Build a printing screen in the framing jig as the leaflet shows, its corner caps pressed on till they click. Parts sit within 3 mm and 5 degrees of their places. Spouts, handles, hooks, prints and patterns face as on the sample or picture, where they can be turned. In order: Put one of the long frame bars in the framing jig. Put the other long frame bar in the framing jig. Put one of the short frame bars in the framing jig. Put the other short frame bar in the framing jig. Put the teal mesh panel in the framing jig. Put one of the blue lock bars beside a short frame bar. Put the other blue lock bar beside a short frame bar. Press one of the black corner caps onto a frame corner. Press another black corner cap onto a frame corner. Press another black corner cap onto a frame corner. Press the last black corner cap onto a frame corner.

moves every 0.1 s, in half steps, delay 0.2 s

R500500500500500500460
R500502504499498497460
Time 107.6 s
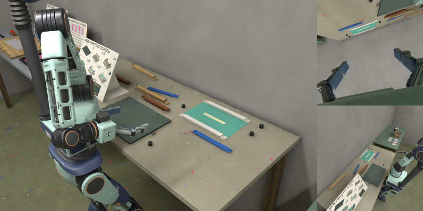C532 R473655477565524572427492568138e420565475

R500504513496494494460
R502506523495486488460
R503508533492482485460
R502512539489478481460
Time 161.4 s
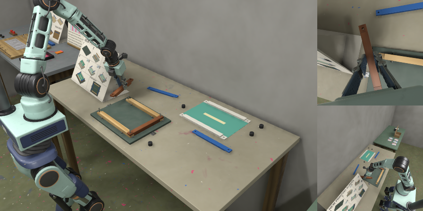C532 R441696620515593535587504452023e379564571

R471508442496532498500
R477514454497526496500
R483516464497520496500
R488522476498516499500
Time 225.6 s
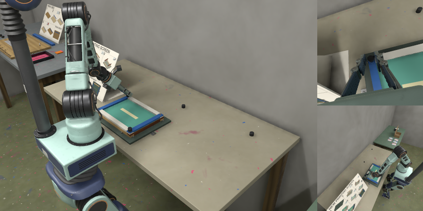C532 R450705619548576544568500426029e417575546

R503486499
R502468501
R503446499
R509428496
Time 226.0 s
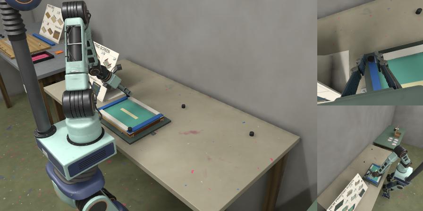C532 R450702619547576544568500427029e418572543

R533422488
R561430478500498500517
R583444471
R590458470498496499500
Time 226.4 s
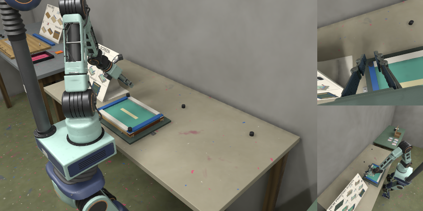C532 R457686616547576544568500427029e422564530

R593468467498496499500
R596472466500496500500
R597476465500496500500
R597480465500496500500
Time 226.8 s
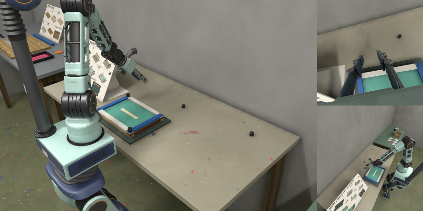C532 R478678609546577546571500429046e429559520

R599482466501496498500
R600484464501496498500
R597488465500496500500
R596490462500496500500e513504509
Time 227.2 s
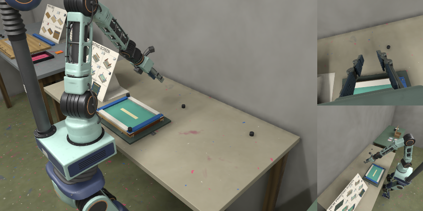C532 R499674601544576547573500432046e434558516

R598492458
R595492459500496500500
R596496453498496499500
R596500450498496499500
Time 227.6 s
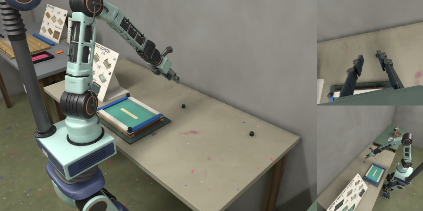C532 R520672592542576549575500434046e439560518

R594502449501496498500
R593504447501496498500
R591508446500496500500
R589512445500496500500
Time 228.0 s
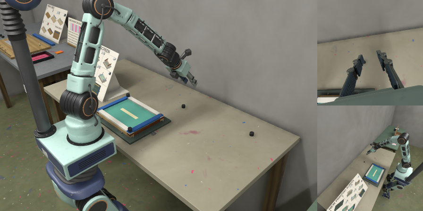C532 R541673581541577550578500437046e450563520

R587516441
R586518439501496498500e562534507
R584520438501496498500
R583524435500496500500
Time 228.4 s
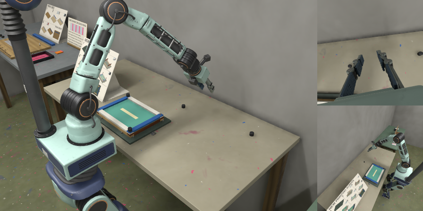C532 R560676568539577551580500440046e463570522

R580528433500496500500
R578528432501496498500
R578530432501496498500
R577530434
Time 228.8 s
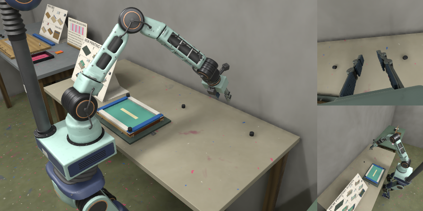C532 R577682553537577552582500443046e478579520

R577532434500498500500e566562478
R577536434500496500500e565568475
R569542441
R561546448
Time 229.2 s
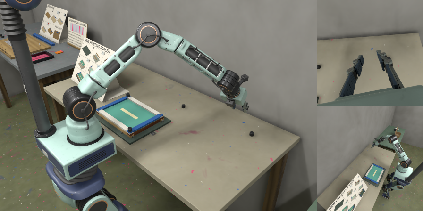C532 R594689539534577554584501445046e494593514

R543550464499500497500
R526550480
R511544492
R502540496
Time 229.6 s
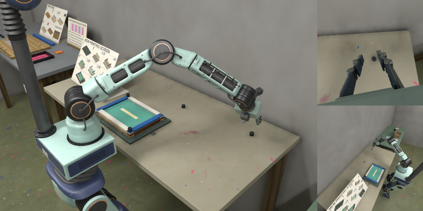C532 R604700530534577554584500446046e503606508

R499526502
R499510502
hold
hold
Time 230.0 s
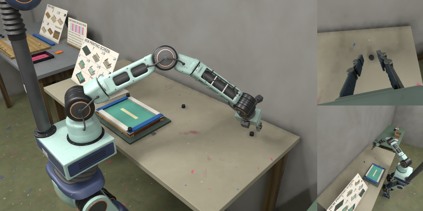C532 R604706530535577554584500446046e504609508

R505510507
R509522514501500498500
R510532516
R509536514
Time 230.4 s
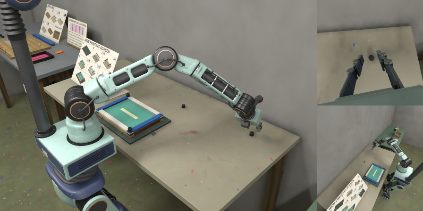C532 R605708532535577554584499446046e505611508

R506528510
R503522504
R502514501e502512505
R500510500
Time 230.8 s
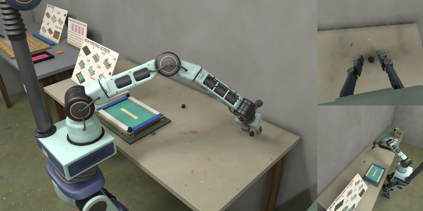C532 R606714534535576554584499446046e507616508

R502504501
hold
R500500500
R498500499500500500460
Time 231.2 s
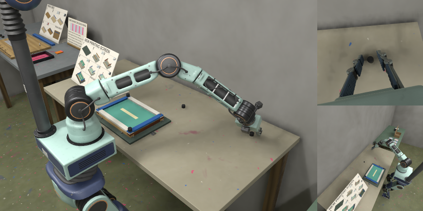C532 R607716534535576554584499446046e507617509

R500500500500500500460
R500500500500500500460
R500500500500500500462
hold
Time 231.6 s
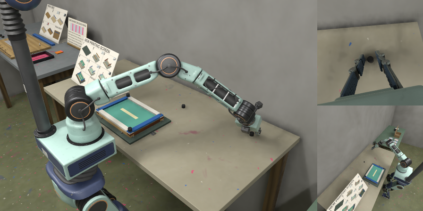C532 R607716534535576554584499446025e507617509

hold
hold
hold
R500486500
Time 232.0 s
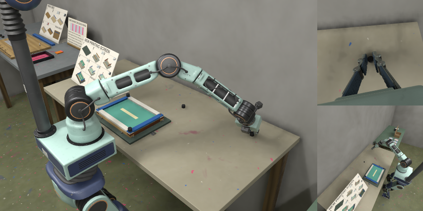C532 R606716534535576554584499446019e507617509

R497470501
R486452506
R468446510499496502500
R440450521499490502500
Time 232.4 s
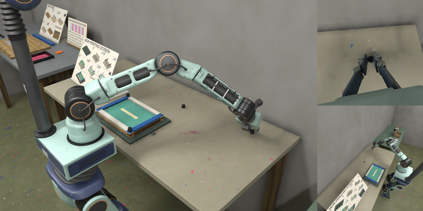C532 R605710534536576554584499446019e505612509

R415462526500484500500e459430519
R400474532502480501500
R396484532501476503500
R396490532499474502500
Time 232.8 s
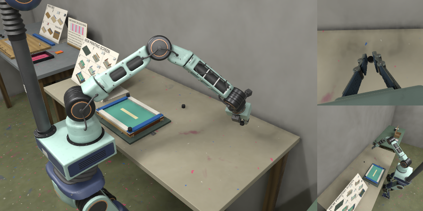C532 R589701539531576557589499454019e497597513

R395492533499474502500
R396492532499474502500e463460510
R398494533499474502500e465464511
R395494533501474503500e464464508
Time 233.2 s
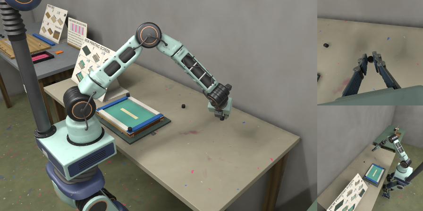C532 R566699546520576561596499471019e488586514

R395492533501474503500
R396492532499474502500
R398492533499476502500
R397492530499476502500
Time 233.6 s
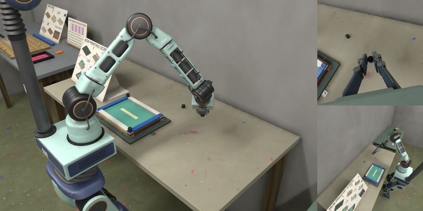C532 R544697553508577564599499489019e480578515

R396492532500474500500
R396494532500474500500
R399494529501476503500
R404494529501478503500e462480508
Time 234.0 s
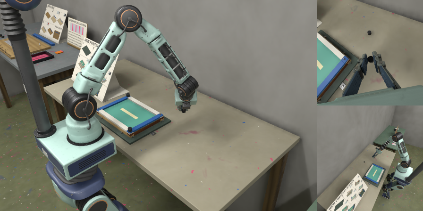C532 R521695560497577564600498507019e471571515

R415496526499482502500
R428502521499486502500
R447510515
R468524510
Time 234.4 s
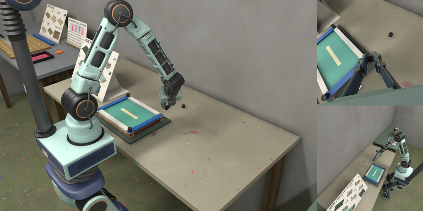C532 R503695566488577563598499520019e463567516

R484532505500498500500
R497526501
R500514500
hold
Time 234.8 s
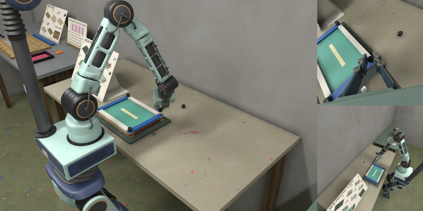C532 R498700567486577563598500522019e465569518

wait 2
R500500500
R499502502
R499506502
R499510502
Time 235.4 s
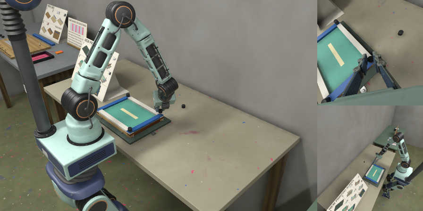C532 R498701567486577563598500522019e466570518

R500510500
R500510500
R500510500
R501512498
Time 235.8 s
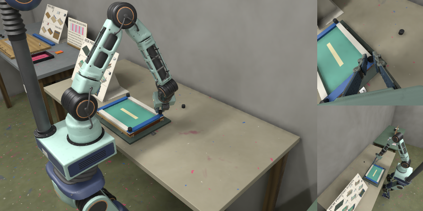C532 R498703568486577563598500522019e467571519

R503510499
R502510501
R500512500
R500516500
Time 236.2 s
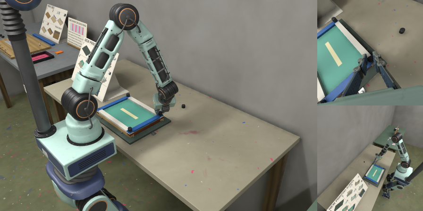C532 R498705568486576563598500522019e469572520

R500520500
R500524500
R502502501500500500500
R500500500497500501500
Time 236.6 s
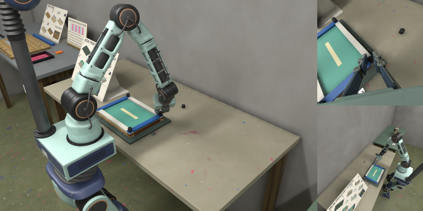C532 R498705568486576564598499522019e470573520

hold
hold
hold
hold
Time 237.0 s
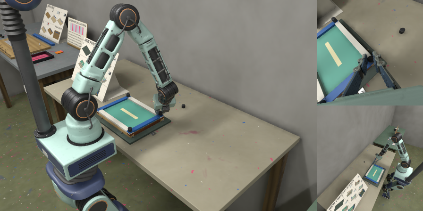C532 R498705568486576563598500522019e469572520

R500500500500500500510
R500500500498500499509
hold
hold
hold
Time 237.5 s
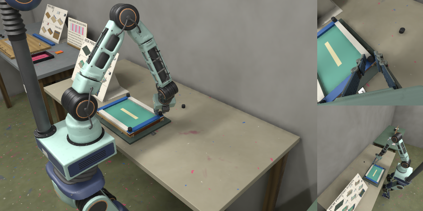C532 R498705568486577562598499522028e469572520

R500498500
R500494500
R501490498
R501490498
R500490500
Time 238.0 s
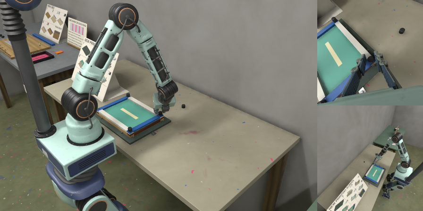C532 R498704567487577562598499522028e468571519

R500490500
R500490500
R502490501
R502492501
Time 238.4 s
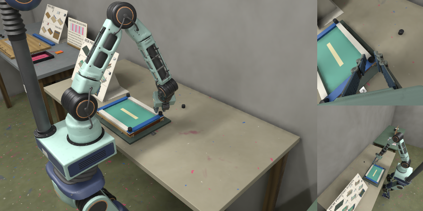C532 R498702567487577562598499522028e466570518

hold
hold
R500500500500500500472
hold
hold
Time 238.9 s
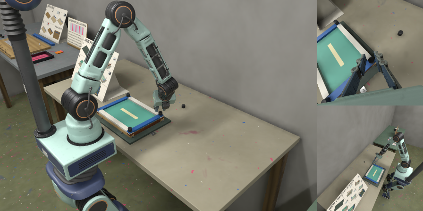C532 R498701568487577562598499522028e466569518

hold
hold
hold
R500502500
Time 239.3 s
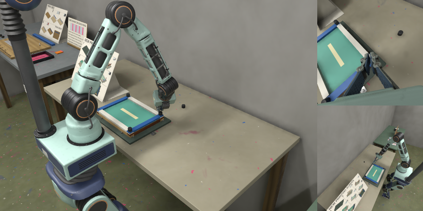C532 R498701568487577562598499522000e466569518

R500506500
R500508500
R500510500
R500510500
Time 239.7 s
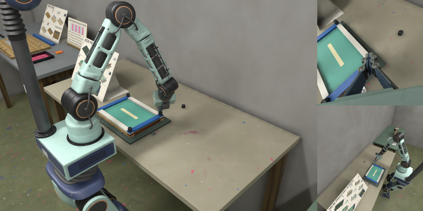C532 R498702567486577562598499522000e466570518

R500512500
R500518500
R500522500
R500526500
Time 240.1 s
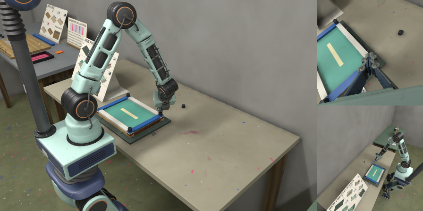C532 R498702568487576563598499522000e467571519

R500528500
R500532500
R500536500
R500540500
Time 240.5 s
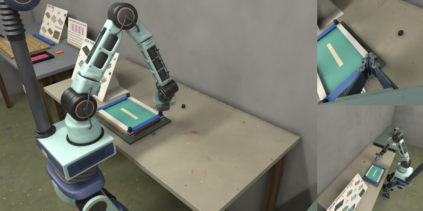C532 R498702568486575564598499522000e468571519

R502504501496500500500
hold
R501504503
R497504501500500500500
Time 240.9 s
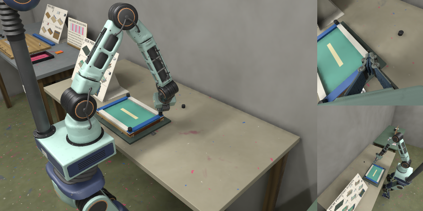C532 R498702568487576564598499522000e467571518

hold
hold
R497488501497500501500
R499474502497502501540
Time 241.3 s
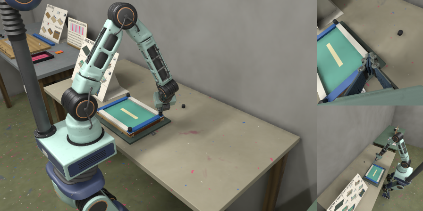C532 R498702568487576564598499522000e468571518

R516466517500504500500
R538472535500506500500
R557488554500512500500
R566506564500518500500
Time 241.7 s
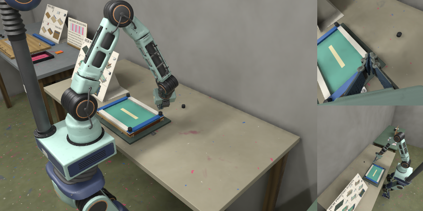C532 R501697570488577563598499520011e464568517

R572516566500520500500
R572520566500520500500
R565520561501518498500e522536541
R557518554501516498500
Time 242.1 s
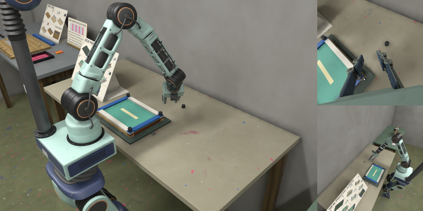C532 R515698584495577564600500508046e469574524

R547518544501514498500
R537518533501510498500
R526524520501506498500
R514526512500504500500
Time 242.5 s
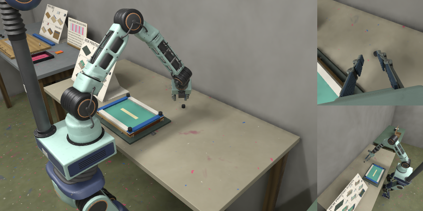C532 R527702595502577564600500497046e473581531

R506518505
hold
hold
hold
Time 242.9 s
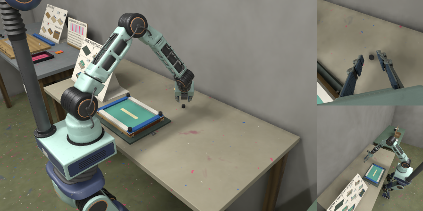C532 R529706597503577564600500495046e475584533

R503512508
R502524517
R502532519
R500532513
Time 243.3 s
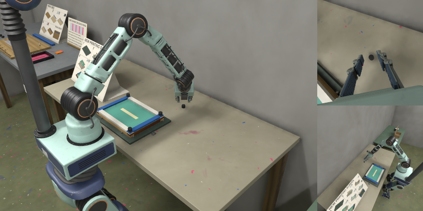C532 R530708598503577564600500495046e476586534

R500526509
R502520505
R501514503
R500510500
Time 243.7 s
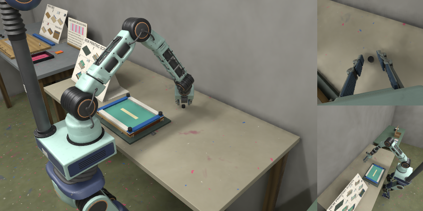C532 R530714601503577564600500495046e478590536

R500506500
hold
hold
R500500500500500500460
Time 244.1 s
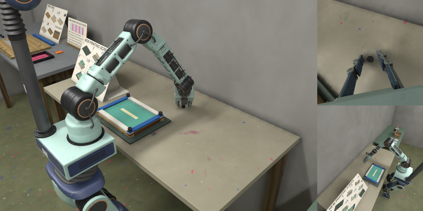C532 R530716601503577564600500495046e479591536

R500500500500500500460
R500500500500500500460
R500500500500500500462
hold
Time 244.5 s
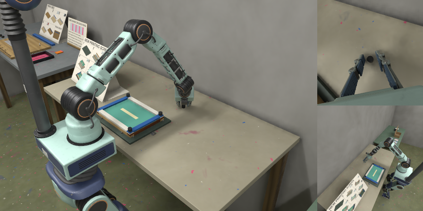C532 R530716601503577564600500495026e479591536

hold
hold
hold
hold
